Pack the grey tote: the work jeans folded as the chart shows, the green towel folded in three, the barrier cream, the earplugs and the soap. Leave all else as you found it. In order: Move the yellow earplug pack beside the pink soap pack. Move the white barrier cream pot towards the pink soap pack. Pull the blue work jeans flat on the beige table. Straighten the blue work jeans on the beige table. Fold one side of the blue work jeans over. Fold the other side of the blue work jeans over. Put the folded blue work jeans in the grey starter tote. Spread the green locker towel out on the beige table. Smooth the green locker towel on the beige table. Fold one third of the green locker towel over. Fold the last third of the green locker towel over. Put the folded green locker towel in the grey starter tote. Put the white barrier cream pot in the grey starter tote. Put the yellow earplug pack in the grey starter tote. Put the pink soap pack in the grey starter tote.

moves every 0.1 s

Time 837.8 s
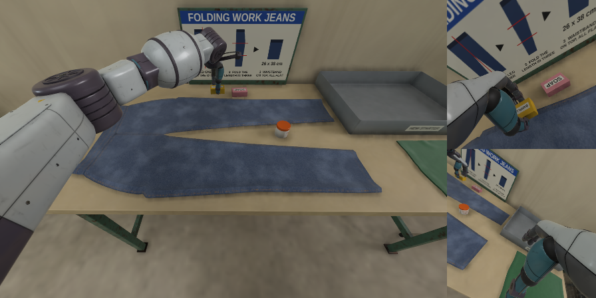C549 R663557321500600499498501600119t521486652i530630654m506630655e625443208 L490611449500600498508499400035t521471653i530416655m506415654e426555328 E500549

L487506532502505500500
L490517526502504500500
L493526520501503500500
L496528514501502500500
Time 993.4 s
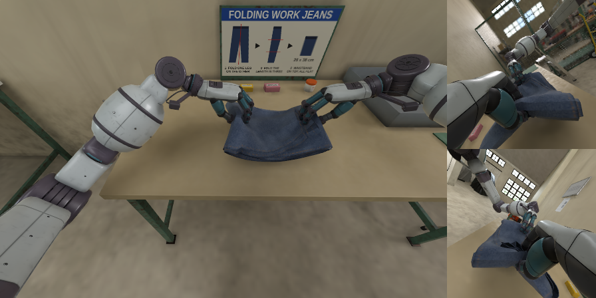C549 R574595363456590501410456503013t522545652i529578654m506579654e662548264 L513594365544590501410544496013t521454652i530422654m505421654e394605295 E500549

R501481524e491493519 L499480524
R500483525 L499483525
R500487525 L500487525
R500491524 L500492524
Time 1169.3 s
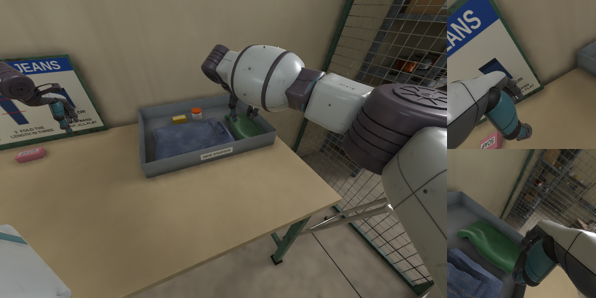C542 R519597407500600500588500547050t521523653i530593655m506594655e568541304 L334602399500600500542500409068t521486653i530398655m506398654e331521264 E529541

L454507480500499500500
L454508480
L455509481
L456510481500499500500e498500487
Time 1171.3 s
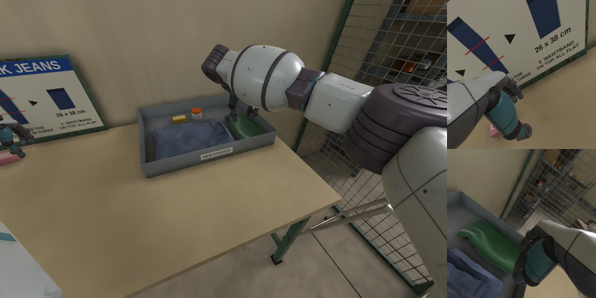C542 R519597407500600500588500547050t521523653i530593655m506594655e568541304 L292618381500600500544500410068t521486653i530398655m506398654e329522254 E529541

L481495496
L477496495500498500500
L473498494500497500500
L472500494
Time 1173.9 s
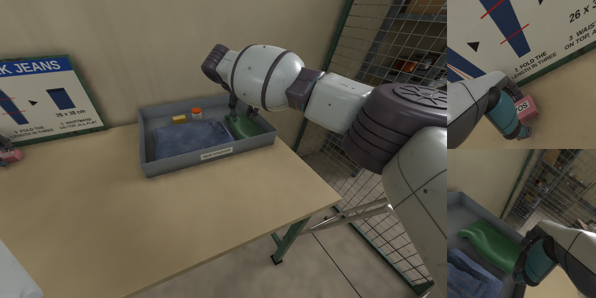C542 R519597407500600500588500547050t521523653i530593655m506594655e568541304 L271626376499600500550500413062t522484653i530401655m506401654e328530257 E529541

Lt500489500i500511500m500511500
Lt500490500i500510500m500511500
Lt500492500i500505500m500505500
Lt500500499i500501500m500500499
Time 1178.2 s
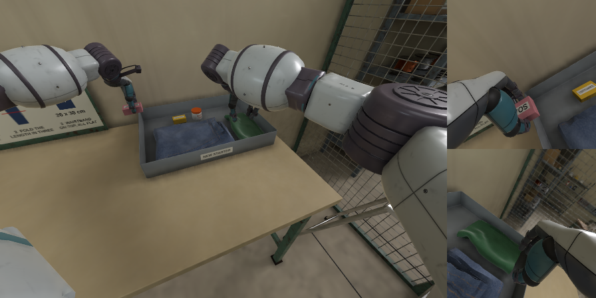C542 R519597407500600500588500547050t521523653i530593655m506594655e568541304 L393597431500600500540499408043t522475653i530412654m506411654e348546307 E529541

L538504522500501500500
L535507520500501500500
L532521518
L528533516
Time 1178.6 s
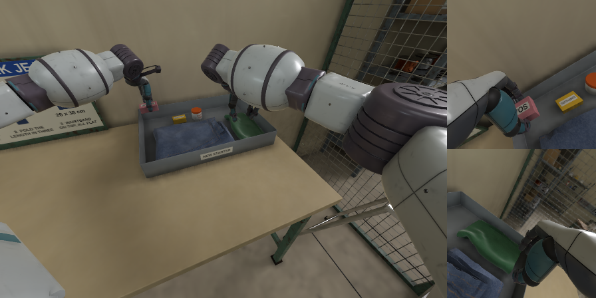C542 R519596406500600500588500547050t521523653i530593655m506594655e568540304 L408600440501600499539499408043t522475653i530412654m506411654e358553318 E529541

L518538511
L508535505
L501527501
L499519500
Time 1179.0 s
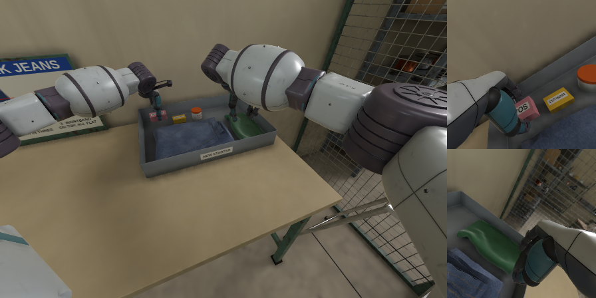C542 R519597406500600500588500547050t521523653i530593655m506594655e568540304 L415616444500600499539499408043t522475653i530412654m506411654e362558322 E529541

L499510500
hold
hold
hold
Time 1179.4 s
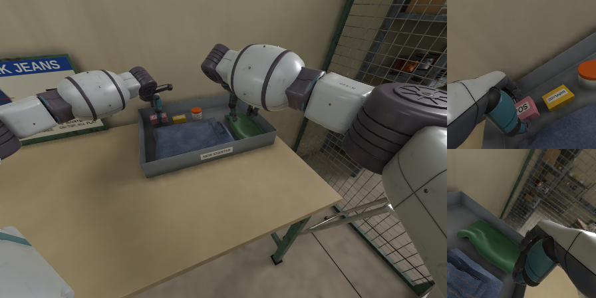C542 R519597406500600500588500547050t521523653i530593655m506594655e568540304 L414618445500600500539500408043t522475653i530412654m506411654e362559322 E529541

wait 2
L500501500
L500503500
L500505500
L500506500
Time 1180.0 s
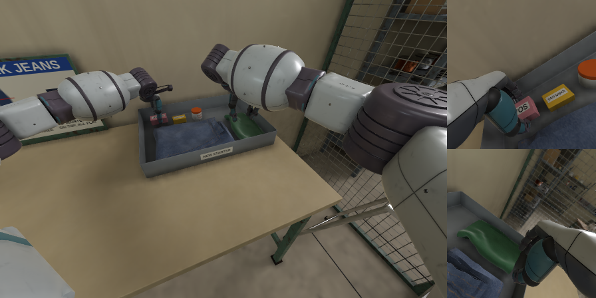C542 R519597406500600500588500547050t521523653i530593655m506594655e568541304 L414619445500600500539500408043t522475653i530412654m506411654e362559322 E529541

L500506500
L501506500
L501505500
L500505500
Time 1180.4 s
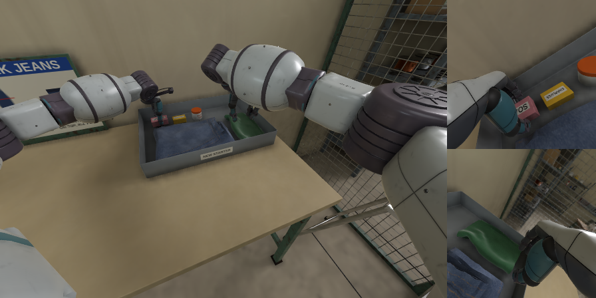C542 R519597406500600500588500547050t521523653i530593655m506594655e568541304 L415622445500600500539500408043t522475653i530412654m506411654e363560322 E529541

L500505500e500497500
L500506500
L500505500
L500507500500501501500
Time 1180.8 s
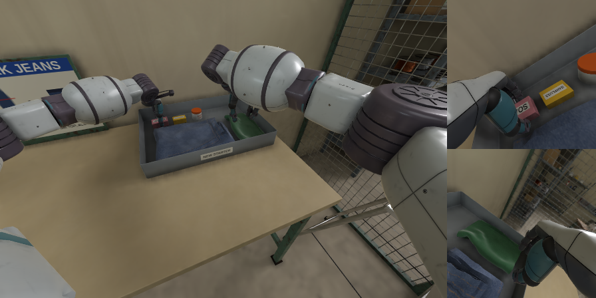C542 R519597407500600500588500547050t521523653i530593655m506594655e568541304 L415625445500600500539500408043t522475653i530412654m506411654e363560322 E529541

L500506500
R500500500 L500500500500500500500
hold
hold
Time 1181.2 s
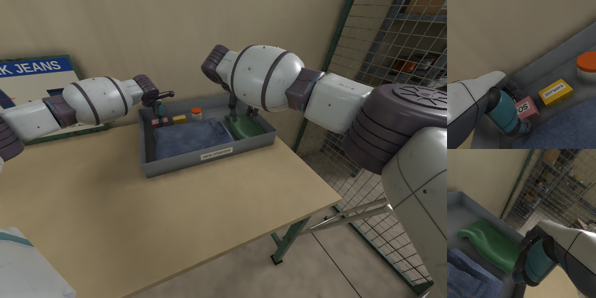C541 R519597407500600500588500547050t521523653i530593655m506594655e568541304 L415625445500600500538500408043t522475653i530412654m506411654e363560322 E529541

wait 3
Lt502486498
Lt501494499i500504499m500502499
Lt499500500i500499500m500500501
Lt500501500m500499500
Li500499500m500499500
Lt500501500i500499500
Lt500501500i500498500m500498500
Lt500504500i500496500m500496500
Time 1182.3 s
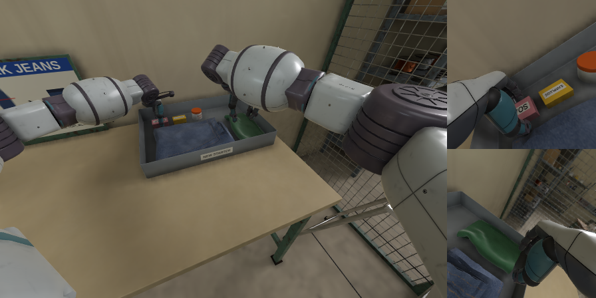C542 R519597407500600500588500547050t521523653i530593655m506594655e568541304 L415625445500600500538500408048t522477653i530409654m506409655e363560322 E529541

Li500497500
Lt500502500i500498500m500497500
Li500499500
Lt500499500i500499500
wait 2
R500499500t500499500i500501500m500501500 L500493500m500499500
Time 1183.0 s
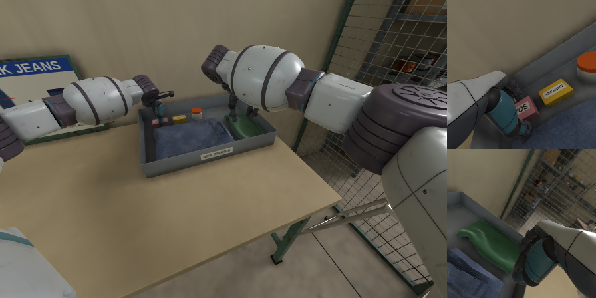C542 R519597407500600500588500547050t521523653i530593655m506594655e568541304 L415625445500600500538500408054t522480653i530406654m506405655e363560322 E529541

R500497499 L499486500
R500494498t500496500i500504500m500504500 L499478499
R499492497t500499500i500501500m500501500 L499472499t500501500i500499500m500498500
R497490495t500496500i500503500m500503500 L499467497500501500500
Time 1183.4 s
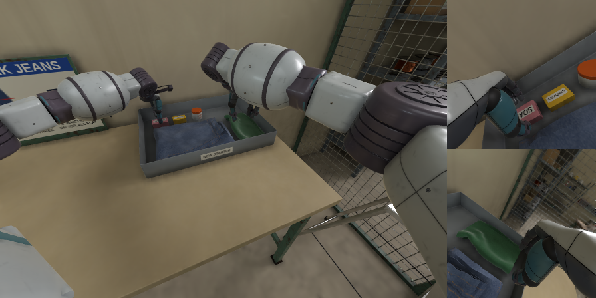C542 R519595406500600500588500547055t521520653i530596655m506596655e568540304 L414617444500600500538500408054t522480653i530405654m506404655e362558322 E529541

R496488492500499500500t501499500i500501500m500500499 L498465495500502500500i500498500
R494487488500498500500t501496500i500504500m500504500 L496466491500502500500t500501500m500499500
R492487484499497500500t500499500i500501500m500501500e510487496 L495468488500503500500t500501500i500498500
R491488483499497500500t500496500i500504500m500504500e509484496 L493472484500504500500t500505500i500495500m500496500
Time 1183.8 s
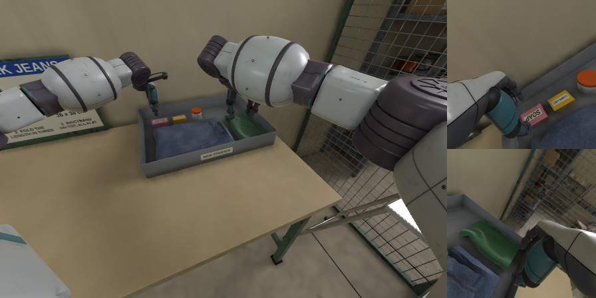C542 R517590401500600500587500549060t521518653i530599655m506599655e571537303 L413603441500600501535501406057t522480653i530403654m506403655e359554319 E529541

R491489483500497500500t500499500i500501500m500501500e510488496 L492476481499505500500t500502500i500499500m500499500
R490491483500496501500t500496500i500504500m500504500e508492498 L490481476499506500500t500504500i500496500m500496500
R490492482499496500500t500499500i500501500m500501500e509489496 L488483472499507500500t500501500i500499500m500499500
R490491482499496500500t500496500i500504500m500504500e508487496 L486484469500507500500t500504500i500496500m500496500
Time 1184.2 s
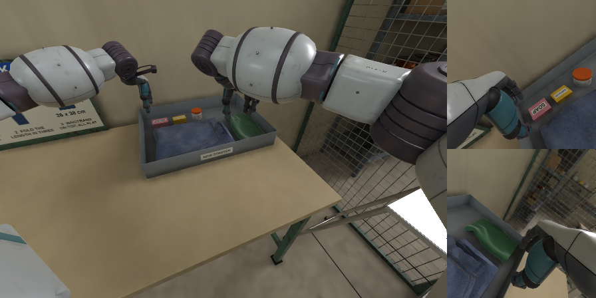C542 R513586394500600501584500553066t521515653i530602655m505602655e575532301 L409595432499600501527501404064t522484653i530400654m506399655e351547310 E529541

R489493481499496500500t500499500i500501500m500501500e508492496 L486486467500506500500t500501500i500499500m500499500
R489494482499496500500t500495500i500504500m500504500e506494497 L486487467499506499500t500504500i500496500m500496500
R490495483499497500500t500498500i500501500m500501500e504488497 L486488468499506499500t500501500i500499500m500499500
R491496484499497500500t500495500i500504500m500504500e506489496 L487491469499506500500t500504500i500496500m500496500
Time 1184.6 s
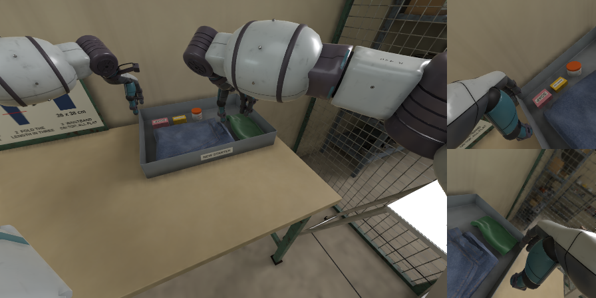C541 R509583386500600500581500558073t521511653i530605655m505605655e578528300 L403589418499600501519501402070t521487653i530397654m506396655e342538297 E529541

R491495483500497500500t500499500i500501500m500501500e506494497 L487491469499506500500t500501500i500499500m500499500
R491496483500497500500t500496500i500505500m500505500e506496497 L487492468499506499500t500504500i500496500m500496500
R492496484499497500500t500498500i500502500m500502500e504489497 L487491468499506499500t500501500i500499500m500499500e486481465
R492496484499497500500t500495500i500505500m500505500e503488497 L487492468499506500500t500505500i500496500m500496500e488482466
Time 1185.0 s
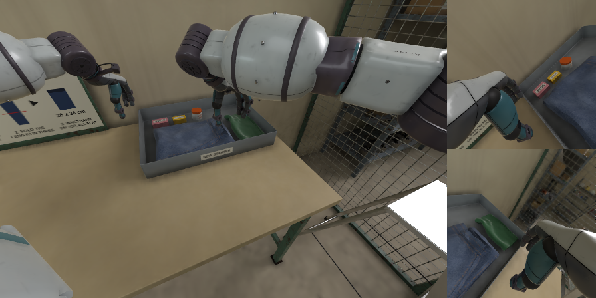C542 R505581379500600501579499562080t521508653i530608655m505608655e580524299 L398585405499600501510501401076t521490653i530394654m505394655e335529283 E529541

R491497484499497500500t500498500i499502500m500502500e504493497 L487494468499506500500t500502500i500499500m500499500e489483465
R491496485500497501500t500495500i499504500m500505500e504496498 L486494468500506499500t500505500i500496500m500496500e490481462
R492498485499497500500t500498500i500502500m500502500 L487495468499506499500t500501500i499499500m500499500e491483462
R493498485499497500500t500495500i500505500m500505500 L488496470499505500500t500504500i499496500m500495500e494484467
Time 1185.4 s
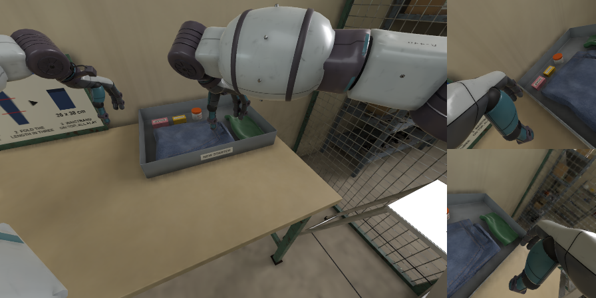C542 R502580373500600500576500565088t521504654i530612655m505613655e581522298 L393583391500600501501501400083t521494653i530390655m505391655e331522267 E529541

R494499488499497500500t500497500i500503500m501502500 L490497474499505500500t500501500i500498500m500498500e495487470
R496500491t500495500i500505500m501505500e502494498 L492498481t500505500i500495500m500495500e497491478
R497500494500499500500t500493500i500507500m500507500e501490498 L494499487499502499500t500507500i500493500m500494500e498497485
Rt500490500i500509500m500510500e500492498 L497500494t500510500i500491500m500491500e499498492
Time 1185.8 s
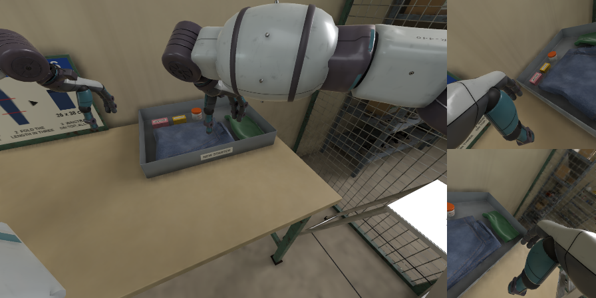C541 R500580369500600500574500567097t521499654i530617655m506616655e582520298 L390582383499600500497500400090t521497653i530387655m505387655e330518258 E529541

Rt500490499i500509499m500511500 L499500498500501500500t500511500i500492501m500489500
Rt501492499i500507499m500509500 Lt500510499i500490500m500489500
Ri500505499 Lt500508499i500492499m500491500
hold
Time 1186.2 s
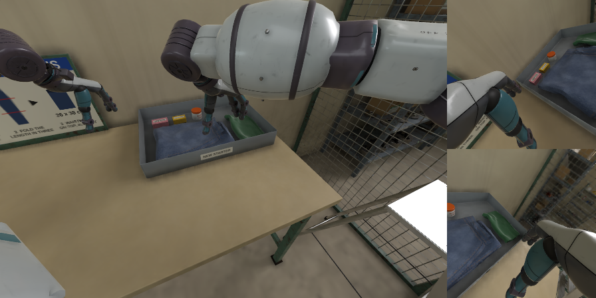C542 R500579368500600500574500567119t522487652i530629654m506630655e581519297 L390582382500600500495500400119t521511653i530372654m505372655e330517256 E529541

hold
Rt500499500
hold
hold
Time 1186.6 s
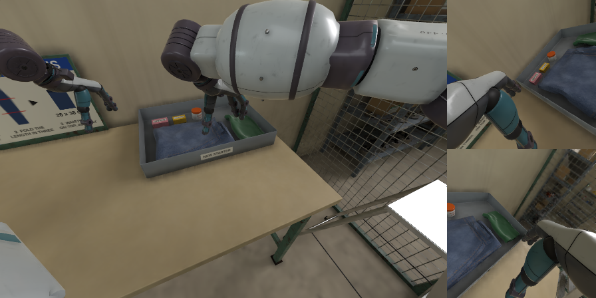C542 R500579368500600500574500567119t522486652i530629654m506630655e582519297 L390582382500600500495500400119t521513652i530371654m505370655e330517257 E529541

hold
hold
hold
hold
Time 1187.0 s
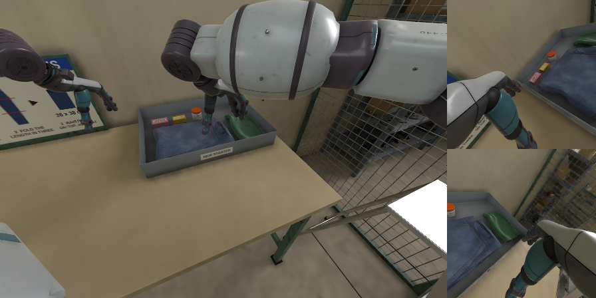C542 R500579368500600500574500567119t522486652i530629654m506630655e582519297 L390582382500600500495500400119t521514652i530371654m505370655e330517257 E529541

hold
hold
hold
hold
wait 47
done
